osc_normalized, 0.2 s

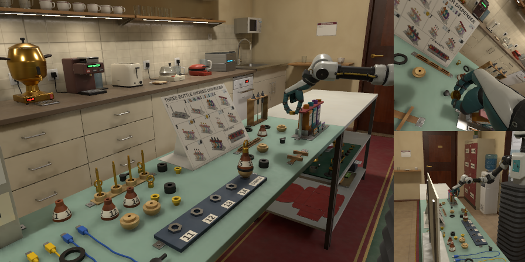R 453 -505 163, 0 0 -100, 94 -35 0, 18, tips 16 28 125, 24 62 125, 6 60 126, -10 42 56, -22 42 51. Base. Camera 333 780 459, 39 -87 -29, -92 -40 -3

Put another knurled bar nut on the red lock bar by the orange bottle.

[-0.056, -0.264, 0.113, 0.000, -0.004, 0.138, 0.93, 0.000, 0.000, 0.000, 0.000, 0.000, 0.000, 0.000, 0.000, 0.000, 0.000, 0.000, 0.000, 0.000, 0.000, 0.000, 0.000, 0.000, 0.000]
